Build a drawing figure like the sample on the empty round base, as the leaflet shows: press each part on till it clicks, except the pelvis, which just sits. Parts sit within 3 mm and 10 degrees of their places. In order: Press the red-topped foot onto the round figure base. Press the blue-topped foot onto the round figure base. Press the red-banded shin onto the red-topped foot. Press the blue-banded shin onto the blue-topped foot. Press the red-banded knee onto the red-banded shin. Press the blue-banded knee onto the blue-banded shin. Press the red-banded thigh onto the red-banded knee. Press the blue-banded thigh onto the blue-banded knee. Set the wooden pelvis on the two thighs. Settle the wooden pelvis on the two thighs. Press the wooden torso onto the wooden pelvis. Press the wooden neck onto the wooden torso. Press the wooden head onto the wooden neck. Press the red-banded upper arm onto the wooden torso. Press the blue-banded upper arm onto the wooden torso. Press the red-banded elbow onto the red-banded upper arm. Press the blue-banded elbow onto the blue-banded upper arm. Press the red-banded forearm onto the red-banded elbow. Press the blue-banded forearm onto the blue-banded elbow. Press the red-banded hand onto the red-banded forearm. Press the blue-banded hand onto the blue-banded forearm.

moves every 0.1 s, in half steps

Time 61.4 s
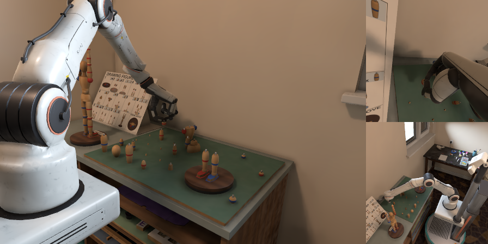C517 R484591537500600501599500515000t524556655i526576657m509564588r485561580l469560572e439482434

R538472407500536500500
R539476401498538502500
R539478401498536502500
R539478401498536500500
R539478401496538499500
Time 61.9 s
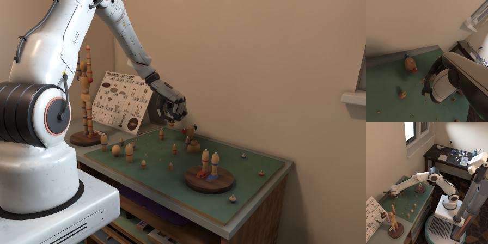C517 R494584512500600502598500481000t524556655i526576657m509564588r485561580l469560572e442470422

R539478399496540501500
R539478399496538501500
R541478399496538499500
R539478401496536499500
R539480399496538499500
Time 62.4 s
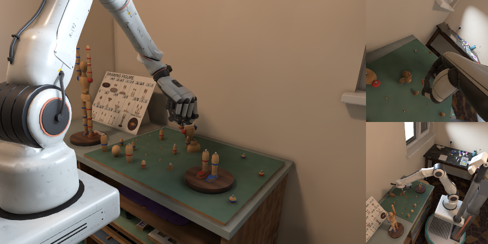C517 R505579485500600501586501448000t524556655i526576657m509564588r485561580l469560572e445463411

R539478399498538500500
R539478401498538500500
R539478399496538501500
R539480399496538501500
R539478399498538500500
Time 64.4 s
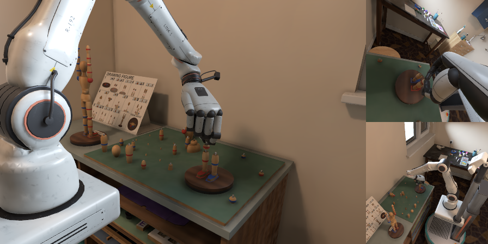C517 R523578437500600497537497407000t524556655i526576657m509564588r485561580l469560572e454459398

R500506498
R500506498
R498504498
hold
hold
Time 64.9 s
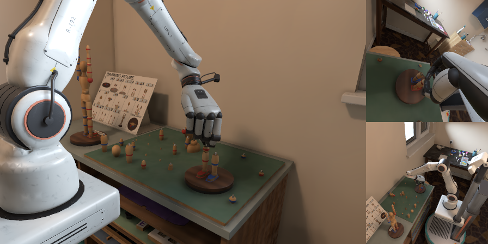C517 R523580437500600497536497407000t524556654i526576657m509564588r485561580l469560572e454459399

hold
R500504498t503514492i502488493m500500502r500500501l501499501
R500508498t504522487i504481488
R498510498t505525485i505478485
R498516498r500500499
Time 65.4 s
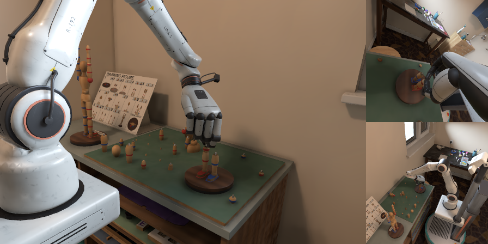C517 R523580437501600498537498407000t524556654i526576657m509564590r486561581l469559573e454459399

R500520498i505477485m500500499l500501499
R500522498t504525485i505477484r500501499
R499522496t504525486r500501499
hold
hold
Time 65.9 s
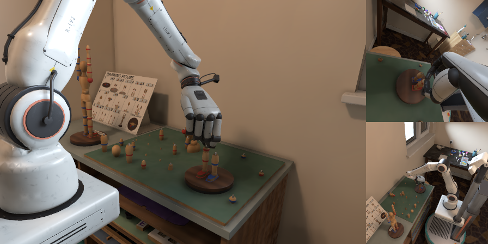C517 R523581437501600498537498407000t524556654i527576656m509564589r486561580l469560572e454459399

R500516498t503519490i504482489
R500510498t501507497i501493497
R499506496t500499500i501500500
R499502496t500498500i500501500
R500500498t500498500i500503500
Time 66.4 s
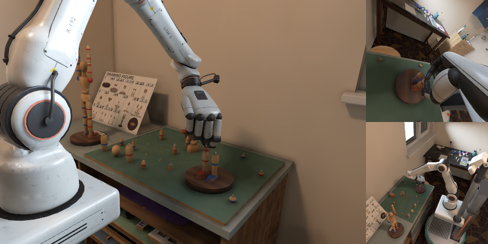C517 R523581437501600498537498407000t524555654i527577656m509564589r486561580l469560572e454460399

R500494498t500497500i499504500
R500478498t500495500i499506500m500499503r500499502l500499502
R503462492500504500500i499505501m500499508r500500505l500500504
R515470470502516500500t500497501m500498510r500499506l500498505
R529488448502526500500m500499508r500495506l502497508
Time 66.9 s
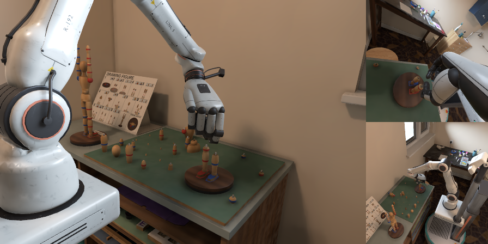C517 R525575433500600498529498404002t524549654i525584657m509561598r486560585l468558577e454458396

R537508435502532500500i500501500m500501505r500496506
R540520434500534500500m500500503r500499506l501498504
R538526431500532500500m500500503r500501505l500500503
R538530431500532500500m500500503r500500503l500500502
R535536437500532498500m500500503r500500502
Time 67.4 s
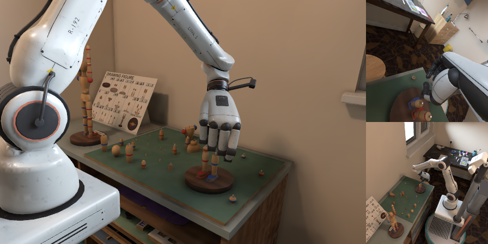C517 R536582415499600500498500400003t524549655i526585657m509562603r486557593l469556584e463461394

R532544443500534498500
R524556455500532498500
R515564470500528498500
R506556487500518500500
R501540496500508500500
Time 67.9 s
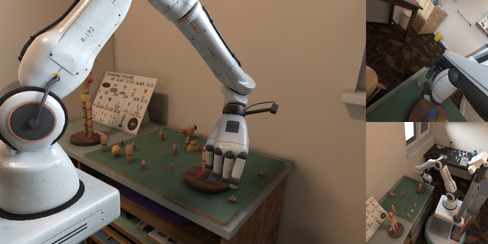C517 R541596406499600500474500403003t524549655i526585657m509561605r486557594l469556584e476468396

R498520498
hold
hold
hold
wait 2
R498500502
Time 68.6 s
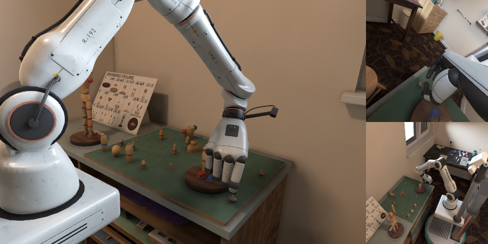C517 R541599406500600500473500404003t524549655i526585657m509561605r486557594l469556584e477469396

hold
R498498500
R498498498
hold
R498508498
R500522498
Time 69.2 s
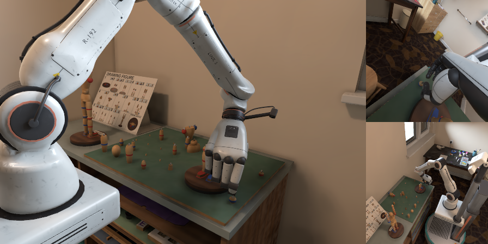C517 R541600406500600500473500404003t524549655i526585657m509561605r486557594l469556584e477470397

R500530498
R498528500
R498516500
R498506498
hold
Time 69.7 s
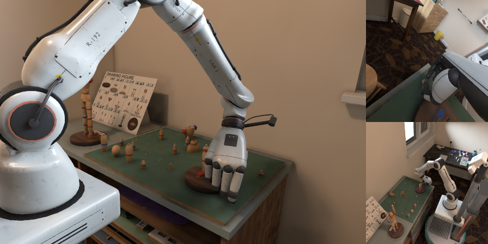C517 R541606406500600500473500404003t524549655i526585657m509561605r486557594l469556584e480472398

hold
R498498500t500505500i500495500
hold
Ri500495500
Rt500503500i501494500
Rt500503500
